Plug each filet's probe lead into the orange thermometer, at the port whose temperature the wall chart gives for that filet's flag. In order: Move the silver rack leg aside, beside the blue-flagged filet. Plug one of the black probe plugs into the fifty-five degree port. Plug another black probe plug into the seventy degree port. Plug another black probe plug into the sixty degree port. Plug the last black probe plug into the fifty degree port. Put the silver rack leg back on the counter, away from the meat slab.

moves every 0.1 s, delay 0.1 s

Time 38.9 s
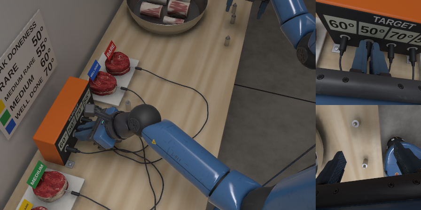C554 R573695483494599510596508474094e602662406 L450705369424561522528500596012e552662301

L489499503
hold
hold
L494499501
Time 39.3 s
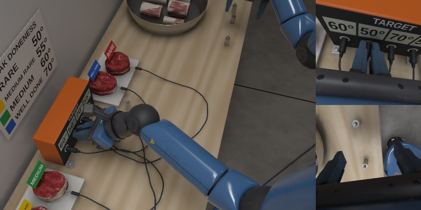C554 R573695483494599510596508474094e602662406 L450705370424561522528500596012e551662302

L498498500
L500499500
L500499500500500501520
L500499499
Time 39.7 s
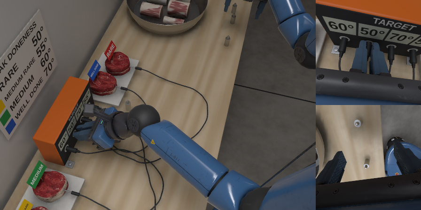C554 R572695483495599510596508474094e602662406 L450705370424560523528500596012e552663301

hold
hold
hold
hold
hold
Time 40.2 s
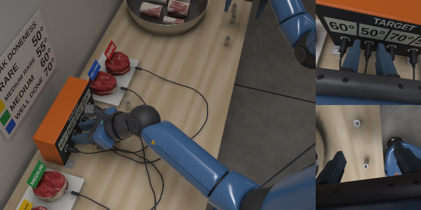C554 R572695483495599510596508474094e602662406 L450704369423560523528500596032e552662301

hold
L504494499
L510488500
L520486509
L530486519500500500506
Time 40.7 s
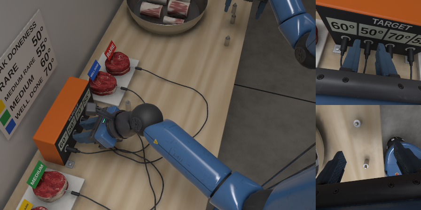C554 R572695483495599510596508474094e602662406 L452702369423560523528500596032e554663300

L536491527
L538496533
L538499536
L538500536
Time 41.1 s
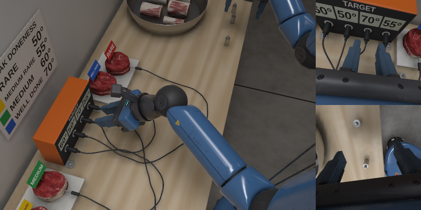C554 R573695483495599510596508474094e602662406 L467698381423560523528500596032e557663301

L536501533
L531503528
L520507518
L509510508
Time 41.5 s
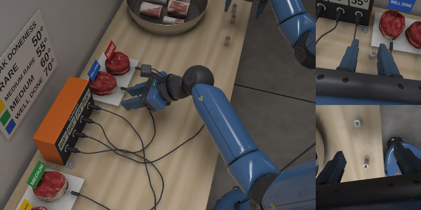C554 R573695483495599510596508474094e602662406 L483699396423560522528500596038e558662308

L503508502
hold
hold
hold
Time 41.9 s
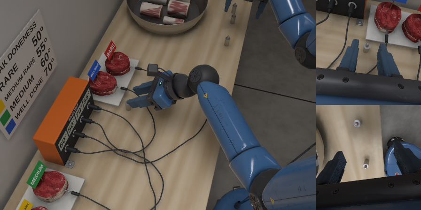C554 R573695483495599510596508474094e602662406 L485702398423560522528500596038e558661310

L497503501
L494509502
L490516503
L488520503
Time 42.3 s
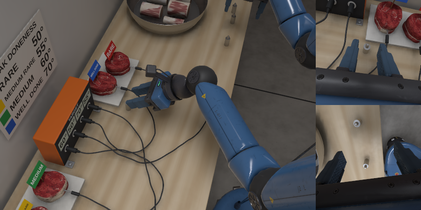C554 R573695483494599510596508474094e602662406 L484704398423560523528500596038e558661311

L491517502
L495511501
L498506500
L500501500
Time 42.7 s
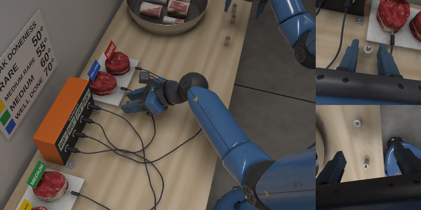C554 R572695483495599510596508474094e602662406 L480711399423560523528500596038e556660314

hold
L501499500500500499462
hold
hold
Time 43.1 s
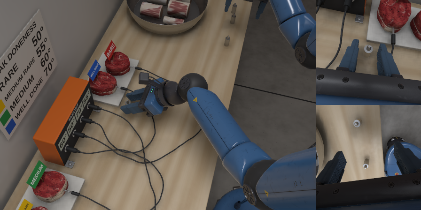C554 R573695483494599510596508474094e602662406 L480711399424560523528500596038e555660314

hold
hold
hold
L500500500
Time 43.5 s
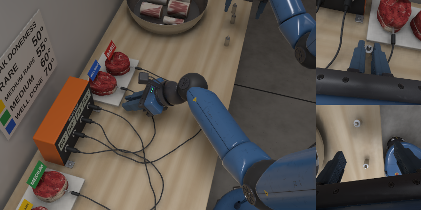C554 R573695483495599510596508474094e602662406 L480711399424561523528500596015e555660314

hold
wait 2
L500493499
L501486497
L509483485
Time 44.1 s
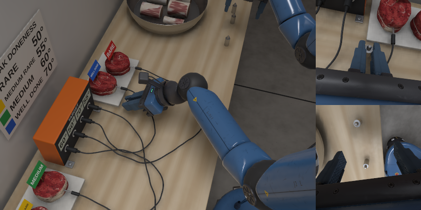C554 R573695483494599510596508474094e602662406 L480710399424561523528500596015e556660314

L518484471
L524489460
L527496454
L529499453
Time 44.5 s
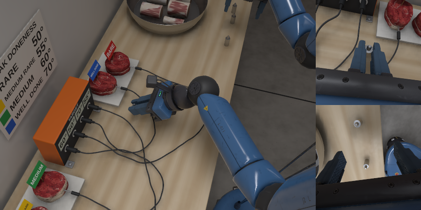C554 R572695483495599510596508474094e602662406 L487704388424561523529500596015e561664301

L528501455
L522510464
L515518475
L507517487
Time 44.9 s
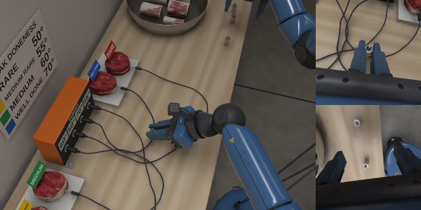C554 R573695483494599510596508474094e602662406 L499705369424561523529500596015e569665280

L503513496
L501507500
L500502500
hold
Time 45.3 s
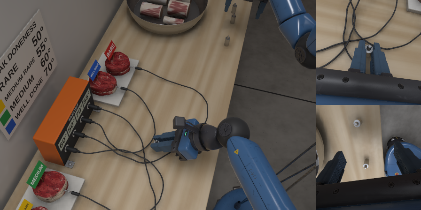C554 R572695483495599510596508474094e602662406 L501711366424561523528500596015e570664277

hold
L500500500500500501523
L500500500
hold
hold
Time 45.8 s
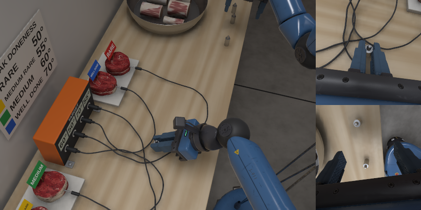C554 R573695483494599510596508474094e602662406 L501711366423560523528500596020e570664277

hold
hold
L503497499
L507493498
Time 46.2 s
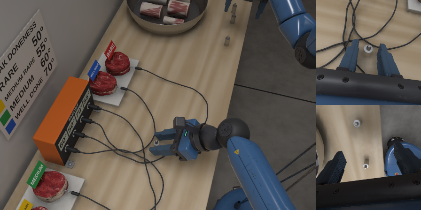C554 R573695483494599510596508474094e602662406 L501711366423560523528500596038e570664277

L513484496500500500527
L520472493
L524464493
L522462493
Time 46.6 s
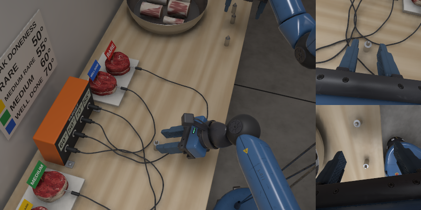C554 R572695483495599510596508474094e602662406 L507704364423560523529500596040e571664273

L517467494
L511477496
L506487499
L502495500
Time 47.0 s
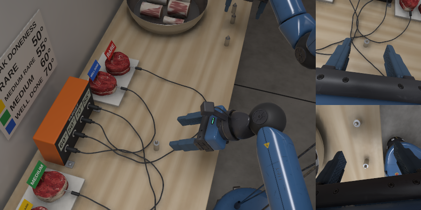C554 R573695483494599510596508474094e602662406 L515690361423560523529500596065e569663269

hold
hold
hold
hold
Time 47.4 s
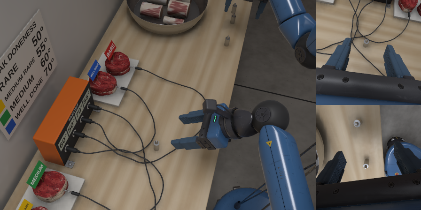C554 R573695483494599510596508474094e602662406 L515689361423560523528500596065e569663269

hold
hold
hold
hold
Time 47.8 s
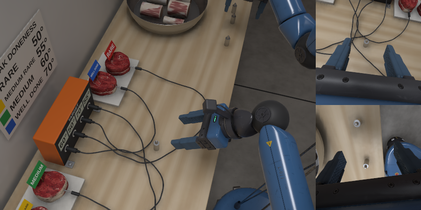C554 R573695483494599510596508474094e602662406 L515689361423560523528500596065e569663269

hold
hold
hold
hold
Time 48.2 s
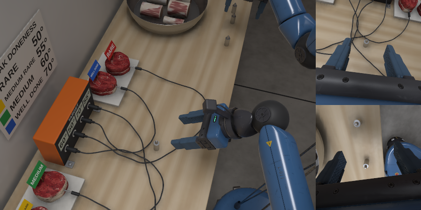C554 R573695483494599510596508474094e602662406 L515689361423560523528500596065e569663269

done
